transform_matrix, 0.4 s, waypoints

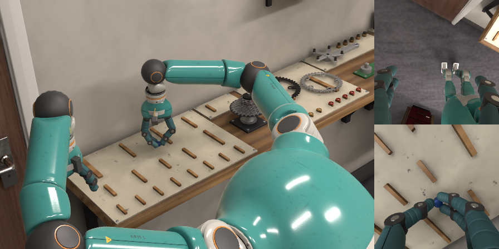R 539 -285 900, 1 1 -100, 85 52 2, 5, tips 0 -12 145, 12 9 146, -12 12 146. L 399 252 1105, 0 0 -100, 0 -100 0, 126, tips 0 75 145, 12 -74 147, -12 -74 147. Base. Camera -331 964 1913, 44 -72 -53, -87 -50 -5
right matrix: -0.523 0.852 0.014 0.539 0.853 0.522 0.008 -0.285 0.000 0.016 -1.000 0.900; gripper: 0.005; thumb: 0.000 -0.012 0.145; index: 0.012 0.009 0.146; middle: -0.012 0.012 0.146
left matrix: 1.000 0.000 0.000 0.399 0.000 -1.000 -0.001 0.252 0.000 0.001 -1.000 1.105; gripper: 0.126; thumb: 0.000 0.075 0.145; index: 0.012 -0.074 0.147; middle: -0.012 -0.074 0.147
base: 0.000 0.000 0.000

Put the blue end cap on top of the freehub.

right matrix: -0.522 0.853 0.008 0.466 0.853 0.522 0.007 -0.414 0.002 0.011 -1.000 0.931; gripper: 0.000; thumb: 0.000 -0.007 0.143; index: 0.012 0.005 0.145; middle: -0.012 0.007 0.145
left matrix: 1.000 0.000 0.000 0.399 0.000 -1.000 0.000 0.252 0.000 0.000 -1.000 1.105
